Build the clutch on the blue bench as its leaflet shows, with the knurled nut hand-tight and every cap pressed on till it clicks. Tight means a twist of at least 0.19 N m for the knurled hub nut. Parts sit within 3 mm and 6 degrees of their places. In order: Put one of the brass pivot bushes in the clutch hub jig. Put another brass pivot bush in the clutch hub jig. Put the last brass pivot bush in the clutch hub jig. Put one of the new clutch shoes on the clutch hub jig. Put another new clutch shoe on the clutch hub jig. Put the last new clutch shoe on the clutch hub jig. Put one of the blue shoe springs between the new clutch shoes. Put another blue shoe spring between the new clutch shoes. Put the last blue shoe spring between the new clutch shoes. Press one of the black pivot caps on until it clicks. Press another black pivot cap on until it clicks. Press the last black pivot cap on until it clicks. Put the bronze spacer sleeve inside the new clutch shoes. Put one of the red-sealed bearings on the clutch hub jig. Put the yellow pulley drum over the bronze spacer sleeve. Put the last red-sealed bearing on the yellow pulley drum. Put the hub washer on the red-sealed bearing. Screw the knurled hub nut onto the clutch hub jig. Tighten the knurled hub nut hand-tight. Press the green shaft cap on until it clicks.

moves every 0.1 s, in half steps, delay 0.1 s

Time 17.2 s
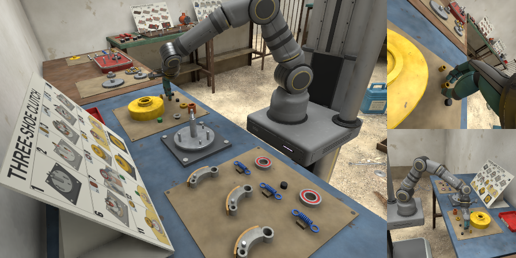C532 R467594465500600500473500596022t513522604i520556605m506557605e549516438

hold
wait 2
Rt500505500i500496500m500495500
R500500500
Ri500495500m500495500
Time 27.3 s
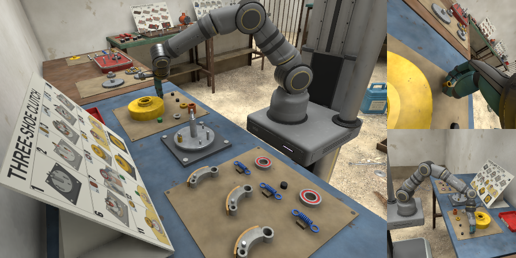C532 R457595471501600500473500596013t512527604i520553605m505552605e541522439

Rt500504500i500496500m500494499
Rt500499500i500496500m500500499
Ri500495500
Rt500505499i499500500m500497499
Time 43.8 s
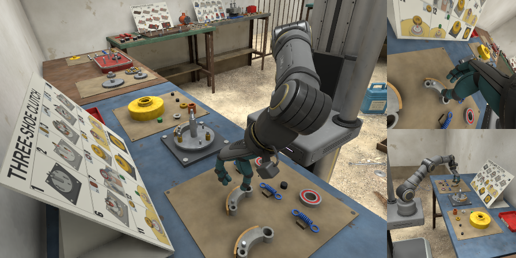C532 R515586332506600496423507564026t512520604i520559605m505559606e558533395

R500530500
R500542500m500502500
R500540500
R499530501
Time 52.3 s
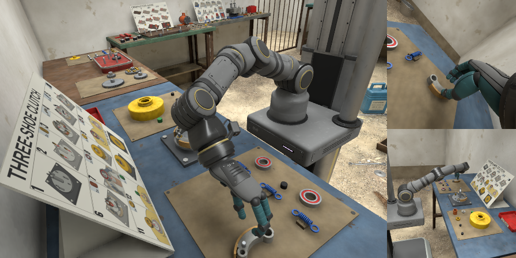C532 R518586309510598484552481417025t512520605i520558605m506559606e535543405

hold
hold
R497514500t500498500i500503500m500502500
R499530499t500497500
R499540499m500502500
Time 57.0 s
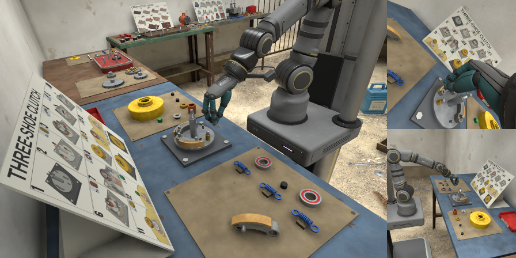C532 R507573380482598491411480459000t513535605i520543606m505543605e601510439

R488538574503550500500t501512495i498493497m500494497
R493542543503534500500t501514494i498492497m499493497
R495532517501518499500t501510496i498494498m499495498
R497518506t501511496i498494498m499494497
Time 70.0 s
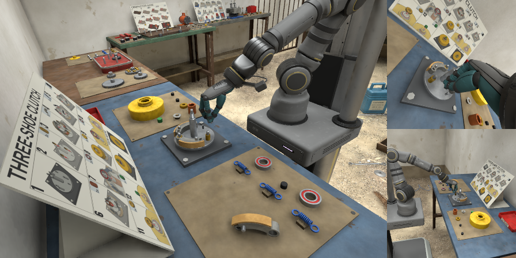C532 R506579390481598496404481481000t513536605i520542605m506542605e606513431

R520478409501462493500t500475501i502531501m501528501
R526494386503452491500t500473500i500526500m499524500
R525504378503446491500t500482499i499516498m499516499
R527510376503444491500i498508498m499507499
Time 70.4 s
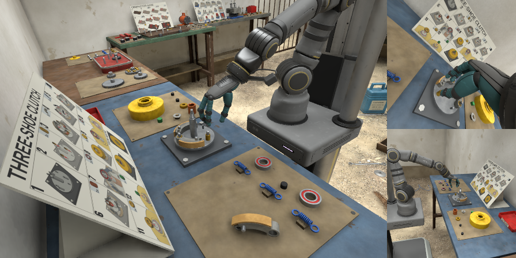C532 R509574376486599494409485463038t513515606i522565608m507566606e600510435

R527512373504440493500
R527512373505440491500
R527512373507438493500
R528512372507440493500
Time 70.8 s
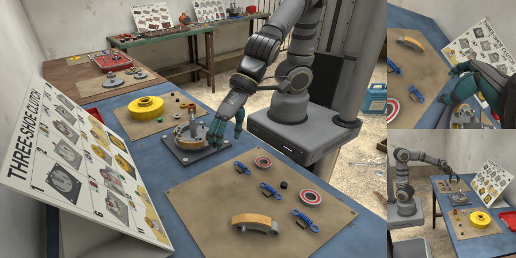C532 R515576351494600495430492429055t513506605i520573606m506573605e575508434

R529512373506440494500
R528516375506446494500
R525520383504450496500e392562436
R520528406503460497500e418560438
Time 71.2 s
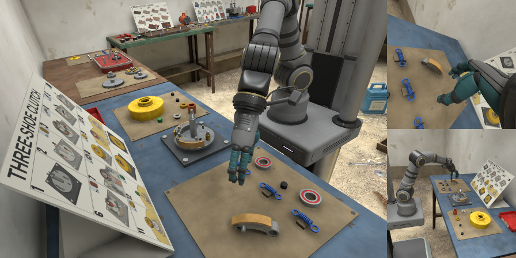C532 R520578331498600498455497411055t513506605i520573606m506573605e558513428

R515532435501472499500e445548450
R509526464501484499500
R504514484
hold
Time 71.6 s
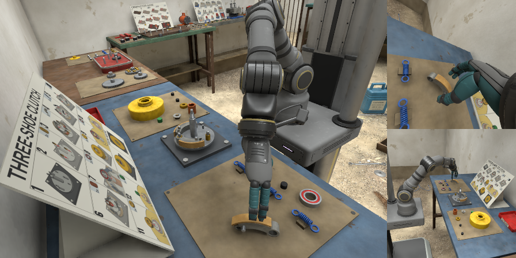C532 R523583318500600500473500404055t513506605i520573606m506573605e547522419

hold
R499500501499500501500
hold
hold
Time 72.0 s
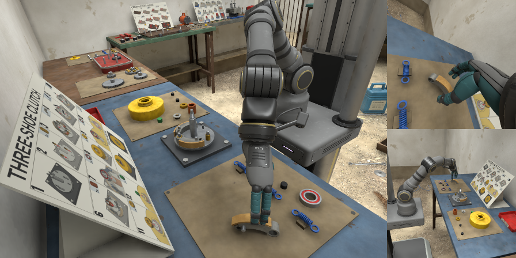C532 R524584317500600500474500403055t513506605i520573606m506573605e546523418

R499512499500498500500
R499524499
R499530499
R500528503
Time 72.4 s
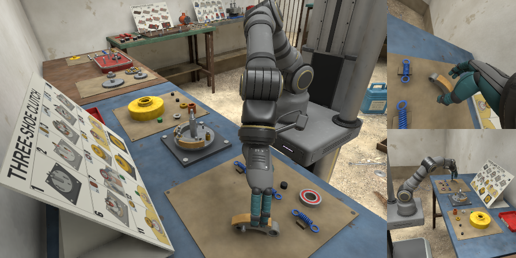C532 R523587317500600500475500403055t513506605i520573606m506573605e546523417

R502520507
R502512510
R502502513
R500496514
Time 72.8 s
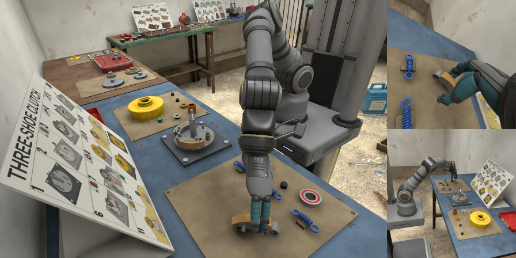C532 R524590318500600500475500403055t513506605i520573606m506573605e546523418

R502492516
R503492514
R503494514
R503494514
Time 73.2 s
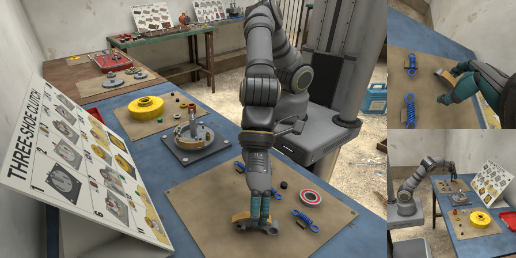C532 R524590320500600500475500403055t513506605i520573606m506573605e546522420

R502496516
R503496517
R503496517
R503494514497498500500
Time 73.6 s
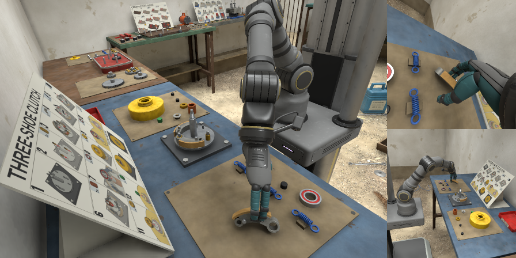C532 R525589322500600500475500403055t513506605i520573606m506573605e547520422

R499494507490498502500
R496490499482496505500
R494488494475496506500
R494490494475496506500
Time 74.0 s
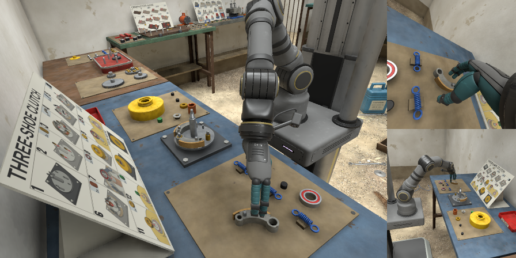C532 R525588324499600495477494403055t513506605i520573606m506573605e548519425

R496492496480496503500
R497496497487498502500
hold
R499498499
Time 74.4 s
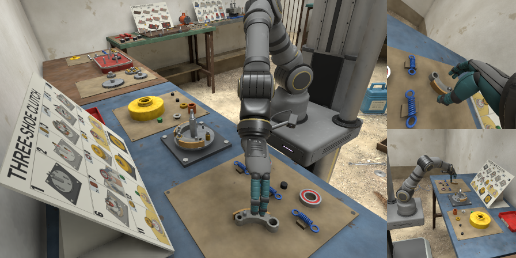C532 R524586322496598482479482404055t513506605i520573606m506573605e548518428

hold
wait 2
R497502494500502500500t500505500i500496500m500494500
R495508487500504500500t500510500i500491500m500489500
R497518486t500511500i500490500m500489500
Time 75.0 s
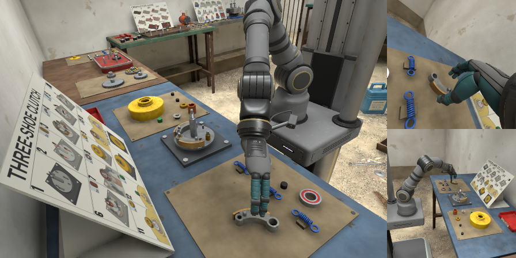C532 R524587321496598481478481404051t513508605i520571606m506571605e548518426

R498526493t500504500i500496500m500495500
R499534499t500503500i500495500m500497500
R499536501i500497499
R499530501t500506499i500495499m500496499
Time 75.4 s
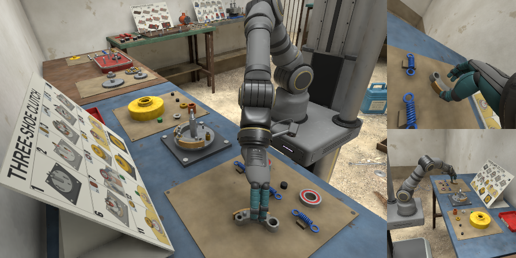C532 R524591320496598481477481405036t513515605i520564606m506563605e548519424

R499520501t500501500i500498500m500499500
R499510501t500501500i501500500
Ri500501500
hold
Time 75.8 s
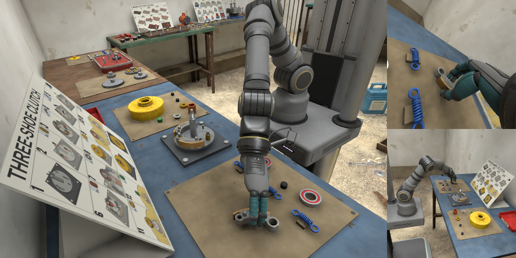C532 R524595320496598481477480405030t513518605i520560605m506560605e547520423

hold
Rt500505500i500496500m500495500
R500502500
Rt500505500i500496500m500495500
Rt500505500i500496500m500497500
Rt500504500i500496500m500500499
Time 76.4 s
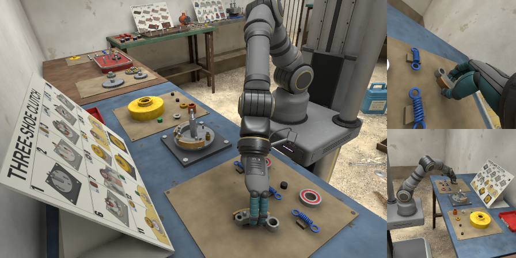C532 R524595320496598481477481405022t513522605i520557605m506557606e547520423

Rt500501499i500501500m500498499
Rt501505498i500498499m500496498
Rt501510497i499495499m499493498
Rt501513497i499493499m499492498
hold
R499498501t501513497
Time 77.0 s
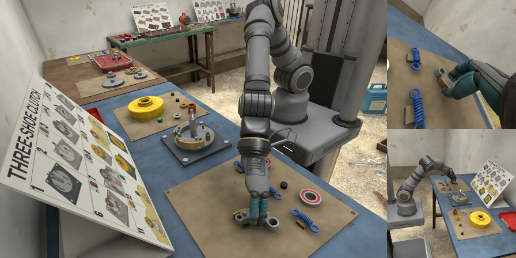C532 R524595320496598481477481405018t513524604i520555605m505555605e547520422

R499496501
R497482506500504500500
R495458511500510500500
R491440533500522500500
R485434565500534500500
